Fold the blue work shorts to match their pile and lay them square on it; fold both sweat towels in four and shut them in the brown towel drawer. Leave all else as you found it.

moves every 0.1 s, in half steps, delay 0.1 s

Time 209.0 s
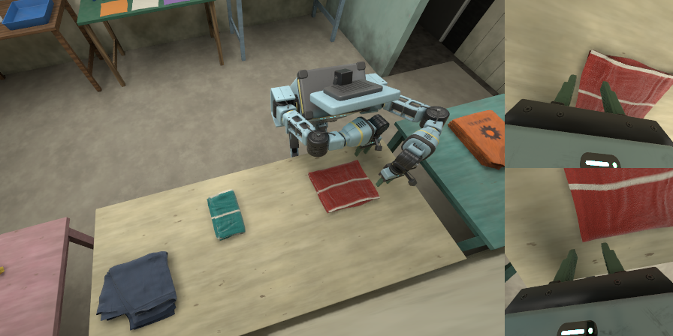C559 R639775427494599490405491471046e568724412 L654775381492600497405491471046e711724438

B504516478
B502507489
hold
L496500500
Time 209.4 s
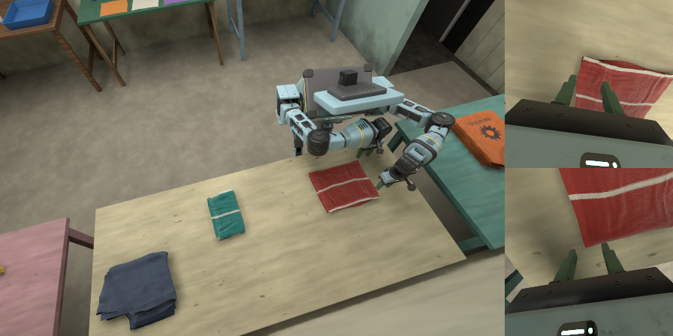C559 R639775425493599491403491476046e568724413 L652775378492600498403491476046e712724432

hold
hold
hold
hold
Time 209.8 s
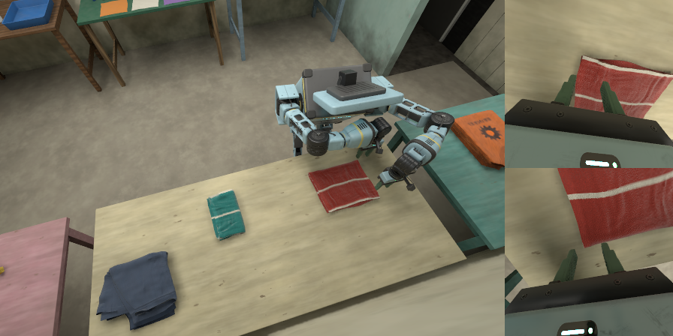C559 R639775425493599491403491475046e568724413 L652775378492600497403491476046e712724432

R500504500 L500504500
R500510500 L500510500
R498520500 L500522500
R498530498 L500532500
R498542498 L502542498500500502500
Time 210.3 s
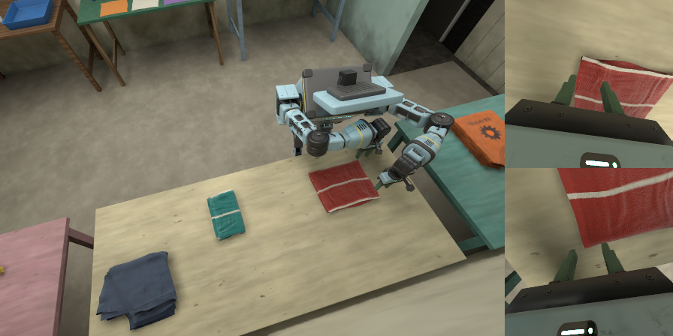C559 R639777425493599491403491475046e568725413 L652777378492600497403491476046e712725432

R498548498500500502500 L502550498
R498552498 L502556498
R498550498 L502554498500498502500
R496544500500498500500 L502546498e502514500
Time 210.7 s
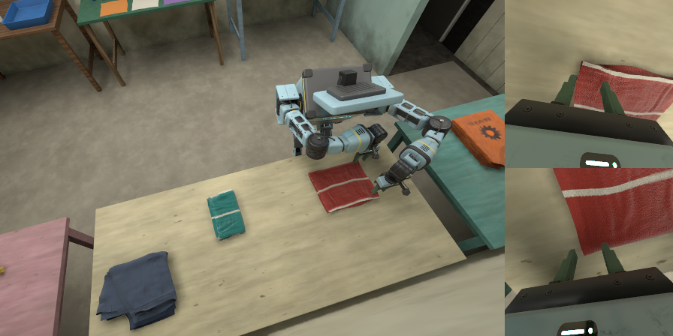C559 R638787424492599491404490476046e569730412 L652788378491600498403491476046e713731432

R498534500 L500536500e502512500
R500524500 L498522500e500510498
R498516500 L500516502e502510500
L500502498e502502502
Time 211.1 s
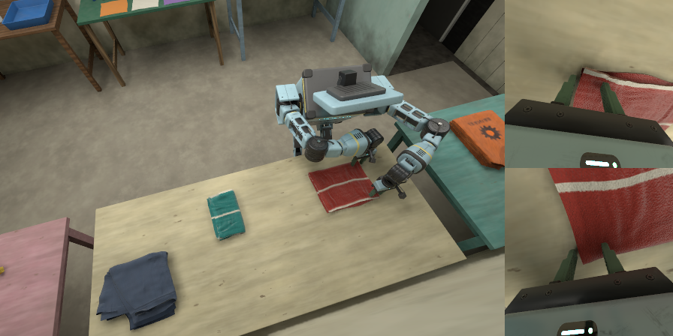C559 R638796424492599491404490475046e568735411 L652796378490599498404490475046e714734431

Le500500500
hold
R500500500500500502500
hold
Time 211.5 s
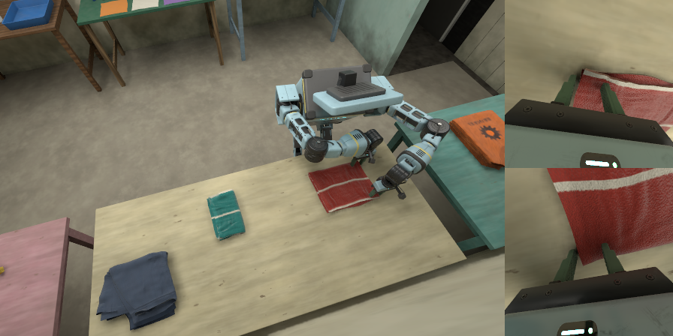C559 R638796424492599491404490475046e568735411 L652797378490599498404490475046e714734431

hold
hold
R500502498 L500504500
R500504500 L500506500
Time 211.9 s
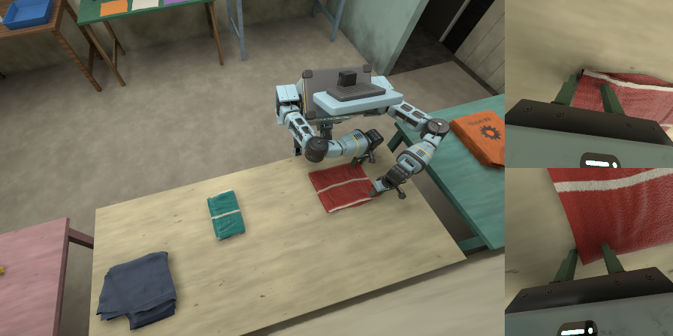C559 R638796424491599491404489475046e569735411 L652797378490599498404490475046e713734431

R500506500 L500506500
R500506500 L500506500
R500506500
R500506500 L500504500
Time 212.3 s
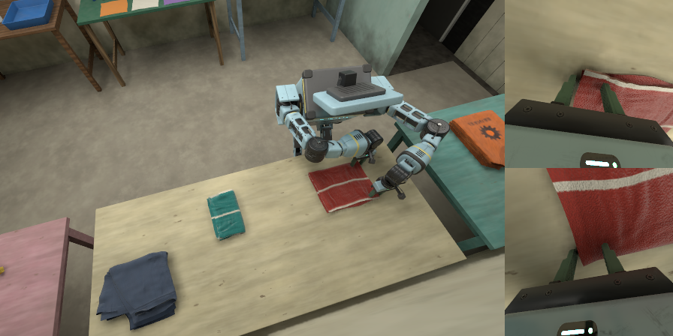C559 R638797424491599491404489475046e569735411 L652797378490599497404490475046e714735431

L500506500
hold
hold
R500504500500500500495 L500504500500500500495
R498504498
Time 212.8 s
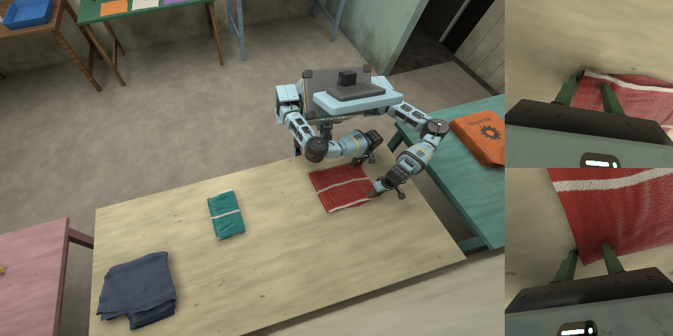C559 R638797424491599491404489475046e569736411 L652798378490599497404489475046e714735431

R498504498500500498490 L498506500500500500494
R496506498 L496506500
R496506498500500500497 L496506500502500500492
R496504498 L494506498
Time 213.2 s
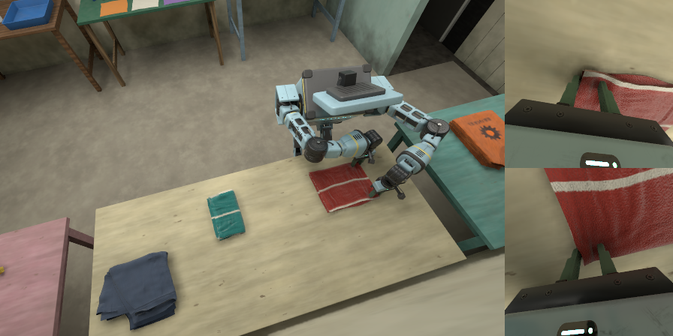C559 R637797424492599490404489475032e568735411 L652798378489599497404489475035e714735431

R496506498500500500495 L496508498500500500497
R494506498 L496508498
R494506498500500502494 L496506498500500500493
R494506498 L494506498500502502500
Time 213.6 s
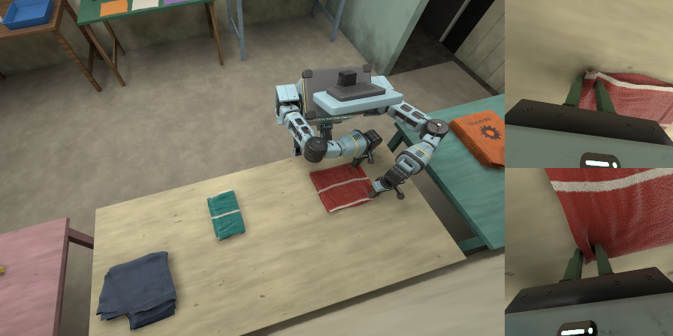C559 R636797424491599490404488475019e568735411 L650797377488599496404488475019e713735431

R494506498500500502495 L496508498500500502496
R492506499500500502500 L496506498500500502500
R494506498500500504494 L496506498500500502494
R494506496 L494506498500500502500
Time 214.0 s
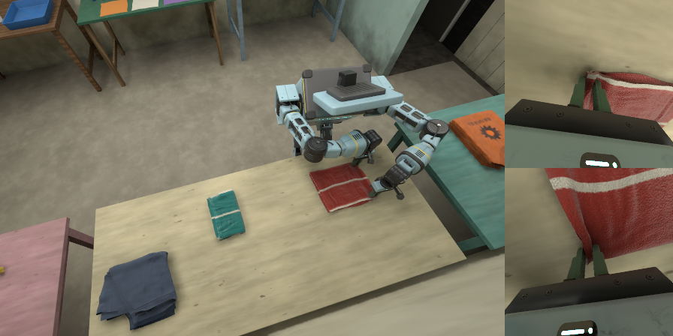C559 R635797423489599489404487475012e568735411 L649797377486599496404486475012e713736431

R494506498500500504500 L496508498500500502494
R492504499498500504500 L496506498500500504494
R494504498498500506494 L498506498500500504495
L498506498498500504495
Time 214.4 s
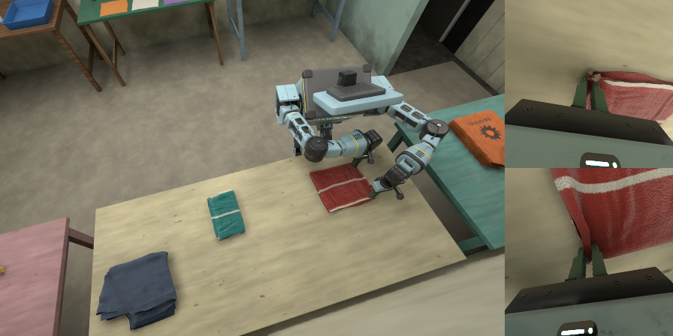C559 R635797423487599489404485475012e568734411 L649797377484599496405484475009e713736431

R498506500500500504495 L498506498498500504500
R496506500500500504495
L500506500
hold
